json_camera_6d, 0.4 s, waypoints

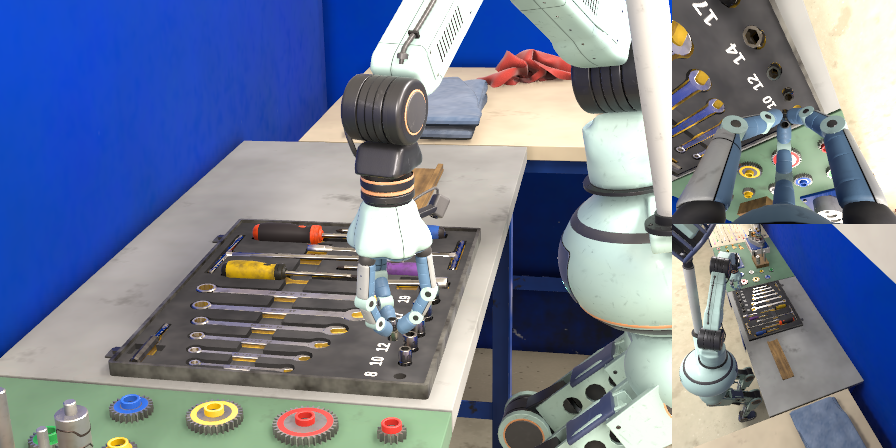R 65 111 1294, 5 94 35, 29 32 -90, 7, tips 0 -11 146, 11 6 146, -10 6 146. Base. Camera 1423, -5 -94 -34
{"arm": {"position": [0.065, 0.111, 1.294], "rotation": [0.956, -0.144, 0.255, 0.289, 0.322, -0.902], "gripper": 0.007, "thumb": [0.000, -0.011, 0.146], "index": [0.011, 0.006, 0.146], "middle": [-0.010, 0.006, 0.146]}, "base": [0.000, 0.000, 0.000]}

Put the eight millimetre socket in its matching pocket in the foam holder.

{"arm": {"position": [0.071, 0.138, 1.276], "rotation": [0.956, -0.141, 0.256, 0.288, 0.314, -0.905], "gripper": 0.000, "thumb": [0.000, -0.001, 0.141], "index": [-0.003, 0.000, 0.138], "middle": [0.003, 0.000, 0.138]}, "base": [0.000, 0.000, 0.000]}
